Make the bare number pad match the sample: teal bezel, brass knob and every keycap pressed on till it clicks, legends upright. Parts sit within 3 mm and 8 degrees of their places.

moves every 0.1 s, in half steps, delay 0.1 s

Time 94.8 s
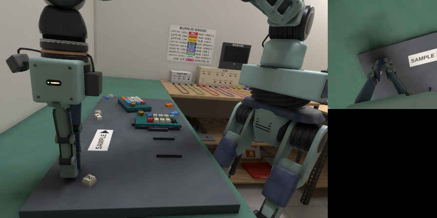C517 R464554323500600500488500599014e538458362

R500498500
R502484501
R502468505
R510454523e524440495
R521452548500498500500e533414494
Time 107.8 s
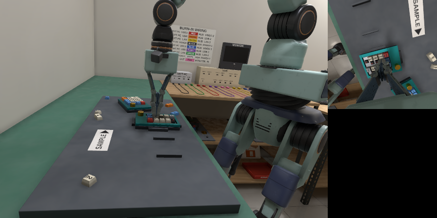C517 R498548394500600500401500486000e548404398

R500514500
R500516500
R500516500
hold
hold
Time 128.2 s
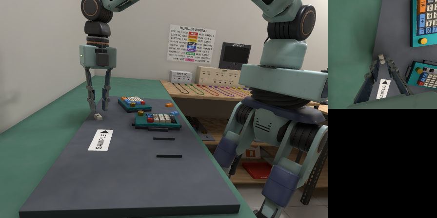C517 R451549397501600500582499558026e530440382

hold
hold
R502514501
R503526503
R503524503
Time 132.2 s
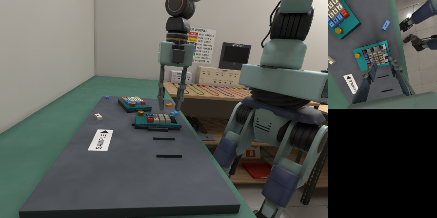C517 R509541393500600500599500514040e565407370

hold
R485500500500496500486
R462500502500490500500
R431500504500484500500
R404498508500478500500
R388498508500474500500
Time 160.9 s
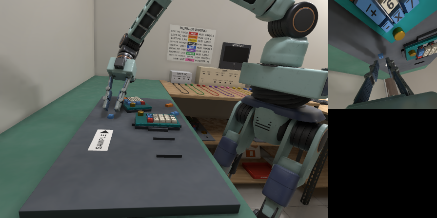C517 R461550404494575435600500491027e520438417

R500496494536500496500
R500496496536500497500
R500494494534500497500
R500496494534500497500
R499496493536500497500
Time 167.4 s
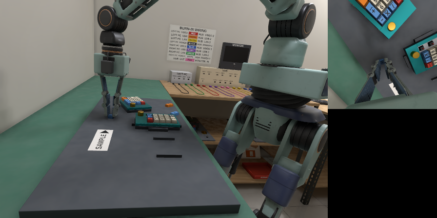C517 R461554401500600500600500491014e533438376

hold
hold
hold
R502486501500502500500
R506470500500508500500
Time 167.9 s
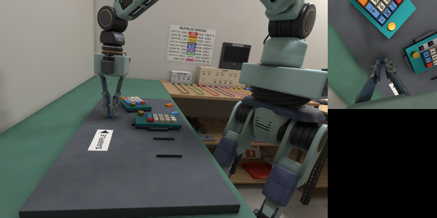C517 R461554401500600500600500491013e533438376

R522454500500526500500
R539448501500546500500
R558460500498568499500e542464466
R571482501499584497500
R575498501501592498500
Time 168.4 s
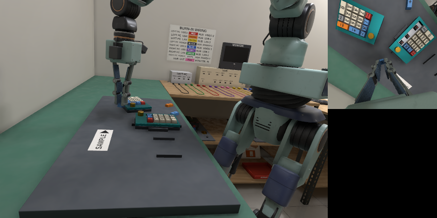C517 R471543402499600499587500452013e540429372

R575500501502592496500
R573502502499588497500
R564504503499580497500e534498469
R549506503501560498500
R530506500501536498500
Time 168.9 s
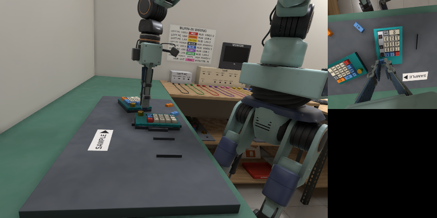C517 R490543402499600500525500403013e552425362

R513504501501516498500
hold
R500500500
hold
R500502500
R502512501
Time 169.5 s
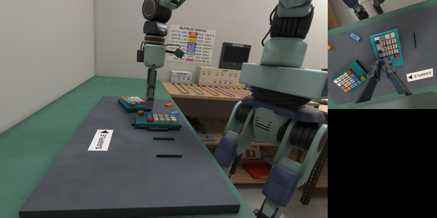C517 R492544402500600500515500401013e554426360

R504520502
R502520501
R500514500500500500510
R500508500500498500506
hold
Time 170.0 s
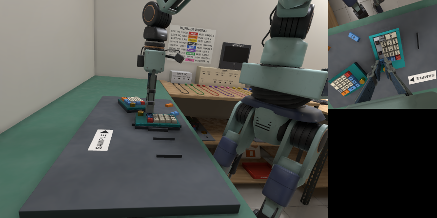C517 R493548403500600500515500401015e553427360

hold
hold
R500498500
R500494500
hold
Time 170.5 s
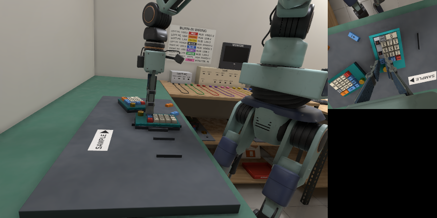C517 R493548403500600500516500401020e552427360

hold
hold
R500500500500500500481
hold
hold
hold
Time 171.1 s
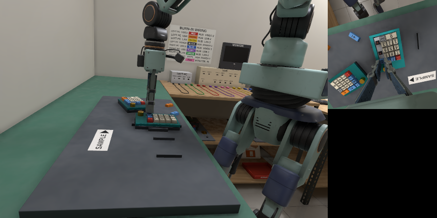C517 R493547403500600500515500401007e553427360

hold
hold
R500502500
R500508500
R500514500
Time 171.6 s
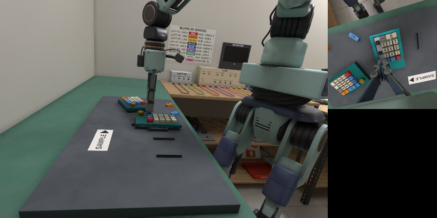C517 R493548403500600500515500401000e553427360

R500516500
R500516500
hold
hold
R500496500
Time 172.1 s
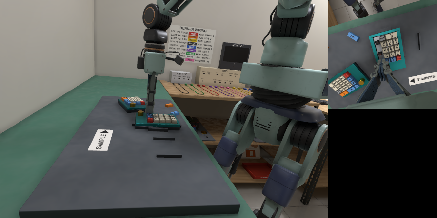C517 R493549403500600500516500401000e552428360

R502478501500500500520
R513474512500490500500
R527482524500478500500e507476509
R548494546500458500500e502468522
R568500565500438500500e497454538
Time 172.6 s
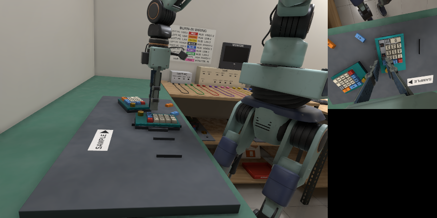C517 R497545406500600500527500404026e554424362

R578510573500430500500e489454552
R577518571500430500500e483462556
R559518552501446498500
R536514534503466499500
R515510515503484499500
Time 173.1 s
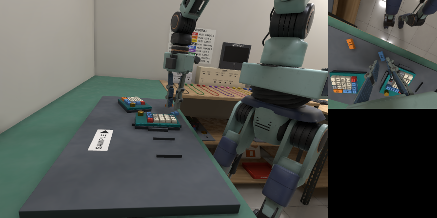C517 R515548423500600499574500433026e551413374

R505504504
hold
R500500500500500500500
hold
hold
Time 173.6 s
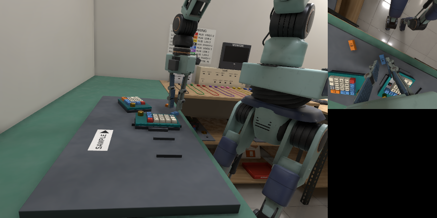C517 R516549425500600500577500437026e550413376

R500514500
R503526499
R502524501
R501514498500500500474
hold
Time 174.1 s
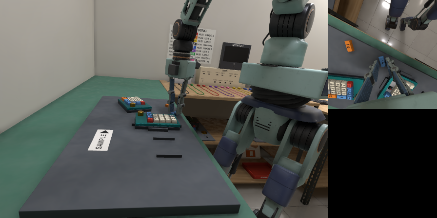C517 R517553424500600500577500436026e547415376

hold
hold
hold
hold
R500498500
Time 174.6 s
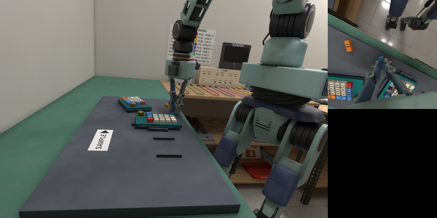C517 R516554424500600500577500436014e547416376

R500482500500502500500
R496464494500506500500
R478456474498526499500
R460460451498550499500
R439476427501574498500e529532434
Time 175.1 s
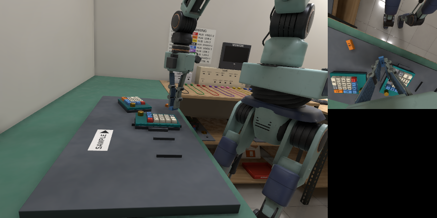C517 R512545419500600499563500423014e553413372

R432492414501586498500e522552427
R443502429500570500500e513546447
R463502454499546502500e507528473
R482500480497524501500e502510490
R495500491
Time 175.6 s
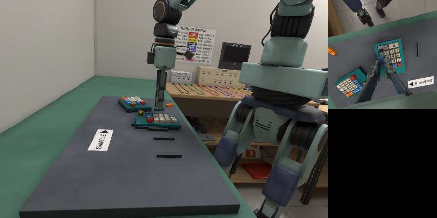C517 R500544404500600501516501401014e557422360

hold
hold
R501510503
R501518503
R499518502
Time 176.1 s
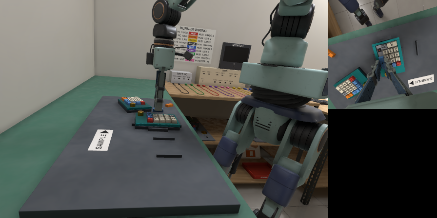C517 R500546403500600500514500401014e556423360

R500514500499500502510
R500508500499500502507
R500502500
hold
hold
R500498500
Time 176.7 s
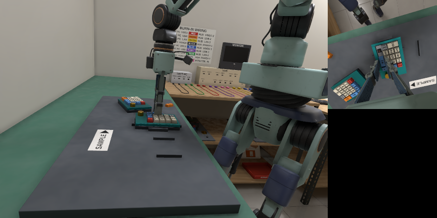C517 R500548403500600499514499401021e555424360

R500494500
hold
hold
hold
R500500500500500500479
hold
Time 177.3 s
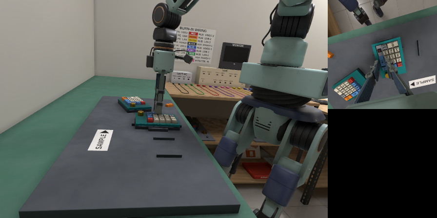C517 R500547404500600499514499401021e555424360

hold
hold
R500502500
R500506500
R500510500
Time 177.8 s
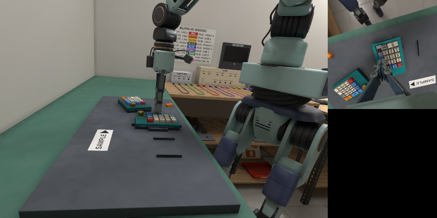C517 R500548404500600499514499401000e555424360

R500514500
R500516500
R500516500
hold
hold
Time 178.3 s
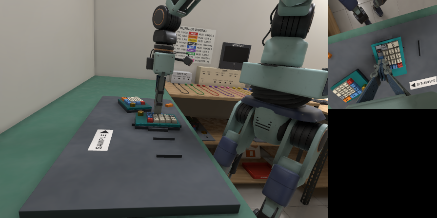C517 R500549403499600499514499401000e554424360

R502498501501498498500
R501484507501496498520
R508480529500490500500
R514486555499482502500
R520496588500470500500e467486543
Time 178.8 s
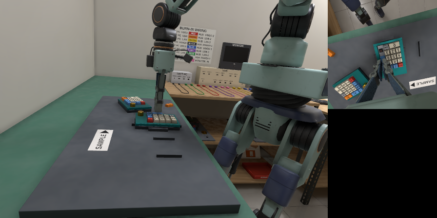C517 R500547406500600500518500402008e555422362

R526500610500462500500
R528500622502458501500
R529500620502458501500
R527506617502458501500
R526512610500462500500
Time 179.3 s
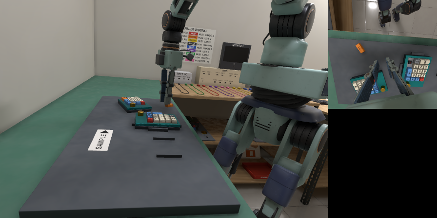C517 R507546435500600500550500413026e543418379

R520514582500470500500e464510561
R511512552502482501500e477512534
R505508524503492499500
R501502507503496499500
R500500500
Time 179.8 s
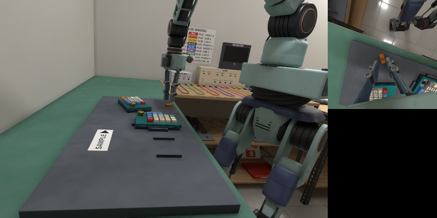C517 R512549454500600499568499427026e535419394

hold
R500502500
R503514499
R507526499
R506522500
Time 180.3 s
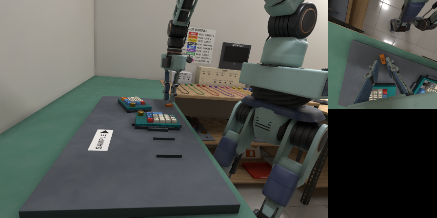C517 R512550454500600500569500428026e534419394

R502512501500502500474
R500506500
hold
hold
hold
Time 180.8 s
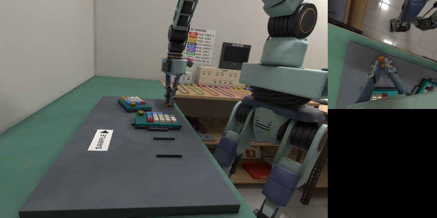C517 R513554454500600500568500427015e533421395

hold
R501498498
R501484498
R500468494500502500500
R498458473500508500500
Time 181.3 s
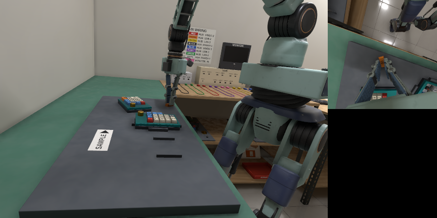C517 R513551454500600500568500427014e535419394

R495458448500518500500
R496474416498530499500
R493492391498538499500e549500417
R492500382501542498500
R492502378501544498500
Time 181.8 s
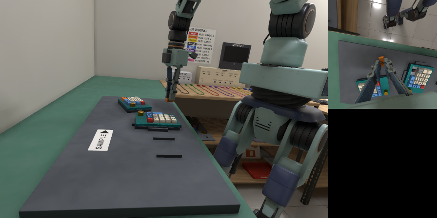C517 R511544437499600500552500414014e545415380

R492500384498542499500
R492500393497538501500
R494500420498530499500
R497500449498520499500
R497500477
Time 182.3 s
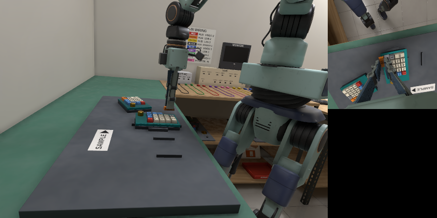C517 R510544408500600501518501402014e560417362

Re500504494
hold
hold
R500510500
R500518500
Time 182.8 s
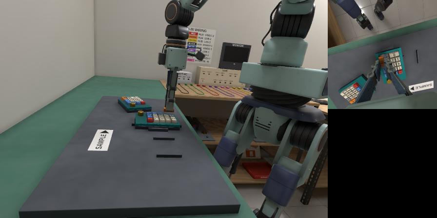C517 R509544405500600500515500401014e561419360

R499518502
R499514502500500500510
R502508501500500500507
hold
hold
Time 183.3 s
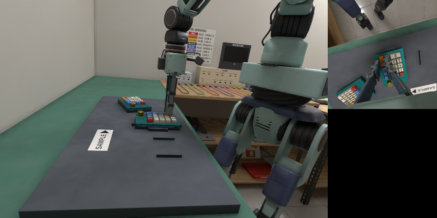C517 R509548405500600500515500401020e559420360

hold
R498498499
R498494499
hold
hold
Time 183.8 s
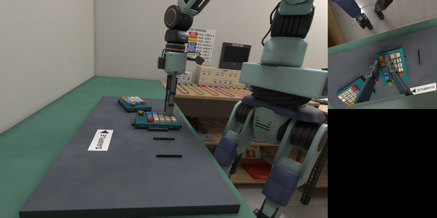C517 R509547405500600500515500401021e559420360

hold
R500500500500500500479
hold
hold
hold
hold
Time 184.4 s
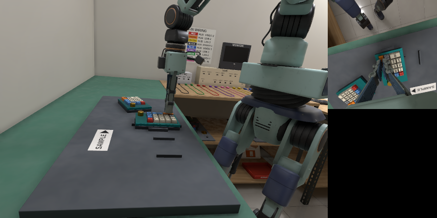C517 R509547405500600500515500401000e559420360

hold
R500504500
R500508500
R499512502
R499516502
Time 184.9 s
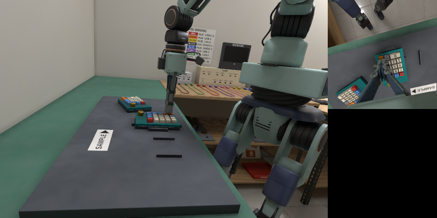C517 R509548405500600500515500401000e559420360

R500516500
R500516500
hold
hold
R502488501
R504460502500500500540
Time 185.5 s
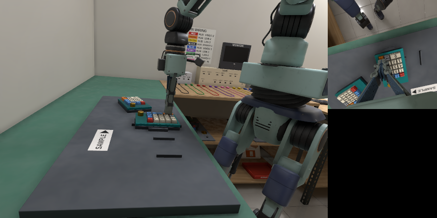C517 R509549405500600500515500401000e558421360

R508430501500500500540e542460502
R514416502500500500540e552456504
R517412501500500500540e557450508
R521416502501500498540e555454509
R516436502501500498540e542468509
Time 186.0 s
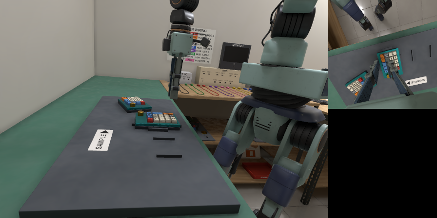C517 R512531405499600500515500401031e570410361

R510458502e527480507
R504480502e512492503
R500492500e502500501
Re498502499
hold
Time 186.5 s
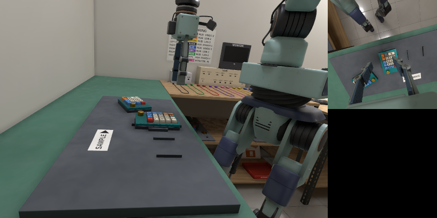C517 R514521406499600500515500401070e577405363

hold
hold
hold
hold
hold
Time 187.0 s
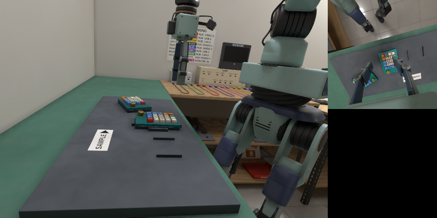C517 R514521406500600500515500401070e577405363

hold
hold
hold
hold
hold
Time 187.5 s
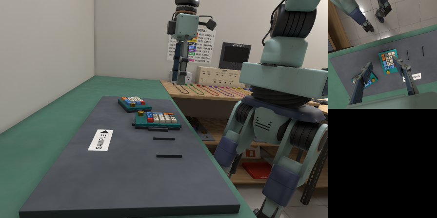C517 R514521406500600500515500401070e577405363

done
